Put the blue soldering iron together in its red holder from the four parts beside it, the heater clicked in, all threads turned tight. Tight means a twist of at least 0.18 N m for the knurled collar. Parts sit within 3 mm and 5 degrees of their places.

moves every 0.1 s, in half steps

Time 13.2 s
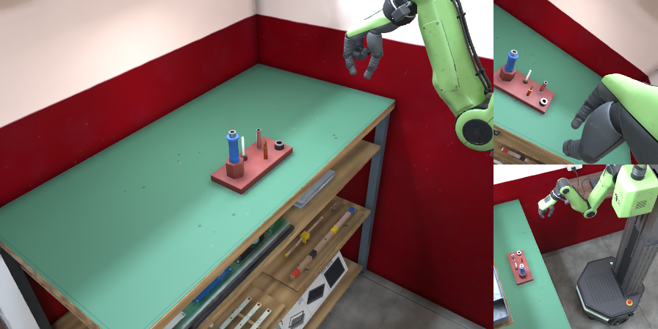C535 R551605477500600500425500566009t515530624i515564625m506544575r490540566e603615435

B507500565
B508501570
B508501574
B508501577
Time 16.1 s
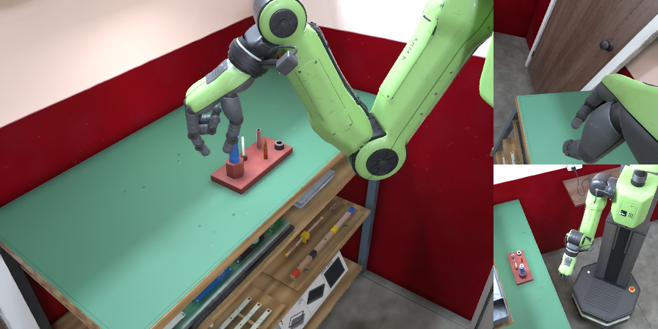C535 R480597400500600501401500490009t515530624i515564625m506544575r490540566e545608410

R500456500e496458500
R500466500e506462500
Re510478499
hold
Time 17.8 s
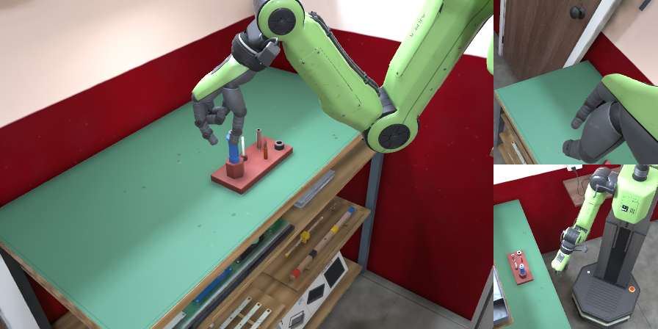C535 R483601410507599492403508524009t515530624i515564625m506544575r490540566e553603423

R515546561494548496500
R517546567494552496500
R520544571494554498500
R522544575496556502500
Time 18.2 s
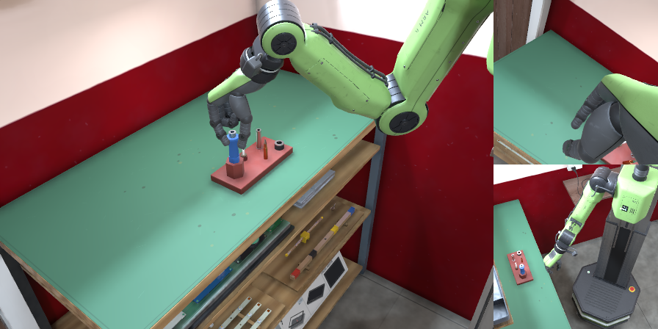C535 R486612424504599485420513559009t515530624i515564625m506544575r490540566e562602436

R522540577498554504500
R524534579500552506500
R524530581501552510500
R524526579503550512500
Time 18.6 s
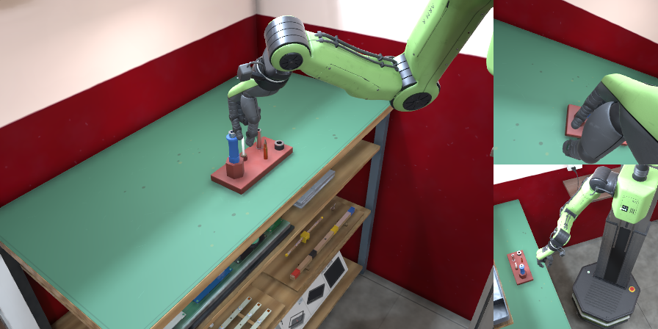C535 R491620441493598484449510586009t515530624i515564625m506544575r490540566e572598451

R524520575503546512500
R524516571503542514500
R521510567505538514500
R519506561505534514500
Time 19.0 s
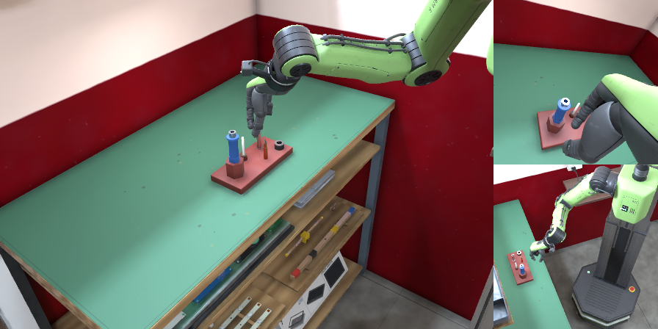C535 R495624457479597491479505598009t515530624i515564625m506544575r490540566e579591463

R517504553505530514500
R514502547505526512500
R512500537502520510500
R507500528502514508500
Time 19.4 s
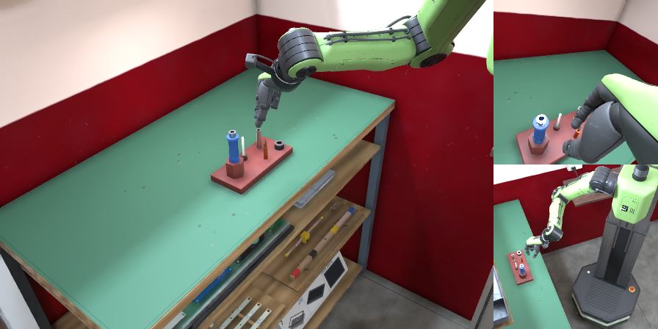C535 R498624468469595498498501600009t515530624i515564625m506544575r490540566e582586470

R505500520502510506500
R503498512502506504500
hold
hold
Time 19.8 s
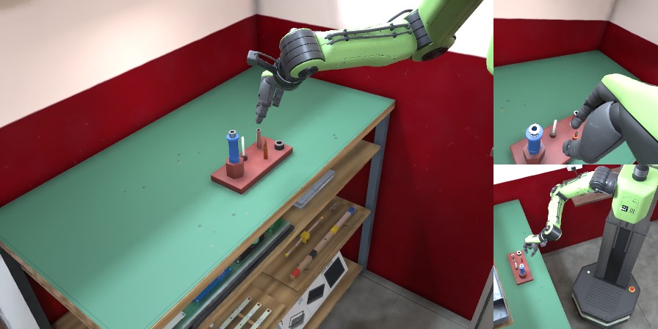C535 R498624471466594501503500600009t515530624i515564625m506544575r490540566e583584472

hold
R497514514504494498500
R492530532506486498500
R486542545508478498500
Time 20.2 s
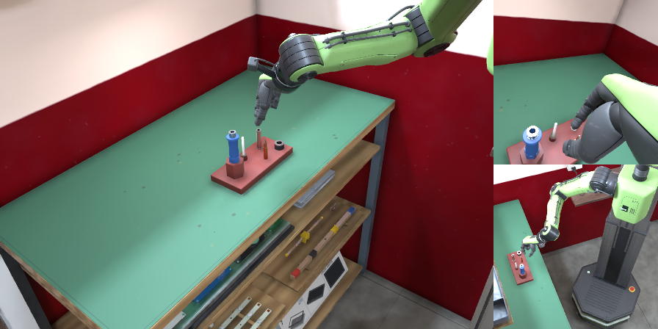C535 R497627474467594501498498600009t515530624i515564625m506544575r490540566e584582474

R485548553508474498500
R485550555508474496500
R485546551506474498500
R488536541504478498500
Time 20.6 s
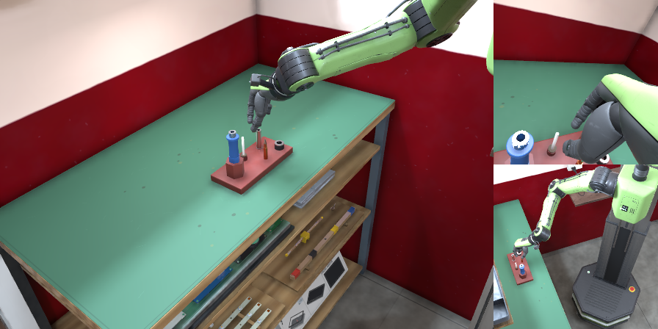C535 R494638486469595500478493597009t515530624i515564625m506544575r490540566e586579477

R492524530504486498500
R495512516502492500500
hold
hold
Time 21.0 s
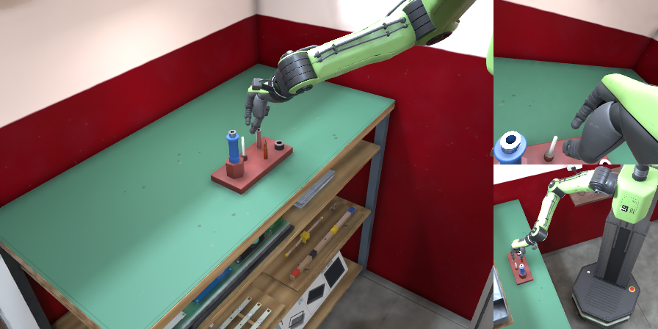C535 R493642490470595499471491595009t515530624i515564625m506544575r490540566e586578478

hold
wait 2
R494522500498500498500
R488544501494500498500
R484556501492500498500
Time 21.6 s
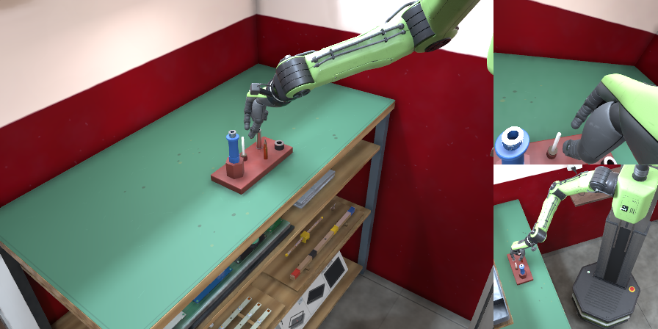C535 R492647490471596497471494596009t515530624i515564625m506544575r490540566e584581474

R482558501492500498500
R486546501494500498500
R490532501496500498500
R494524500
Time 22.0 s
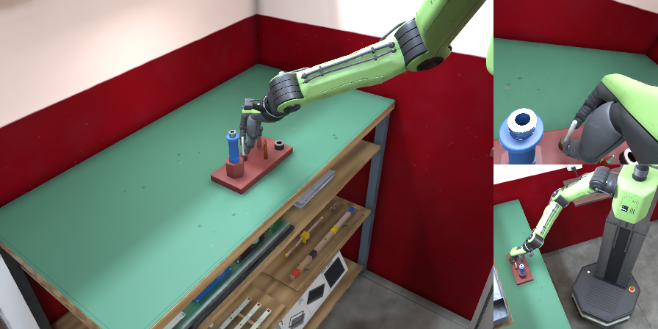C535 R488657489472596493471499596009t515530624i515564625m506544575r490540566e580588468

R496520500498500500500
R496512500498500500500
hold
hold
